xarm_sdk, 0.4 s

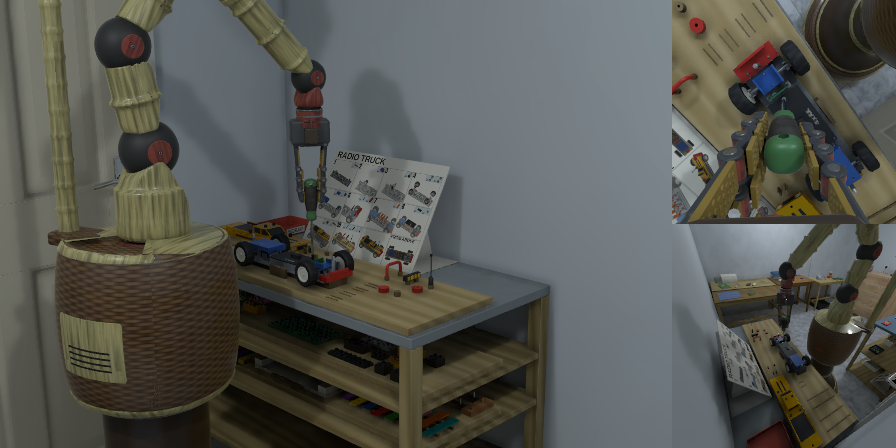R 389 -193 233, 0 0 -100, -59 81 0, 31. Camera -1469 -1260 697, 85 46 -25, 47 -88 -1
arm.set_servo_cartesian([388.8, -192.7, 233.2, 180.0, -0.3, -144.0])
arm.set_gripper_position(198)

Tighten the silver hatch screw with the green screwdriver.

arm.set_servo_cartesian([389.0, -192.7, 234.6, 179.7, -0.2, -90.9])
arm.set_gripper_position(3)
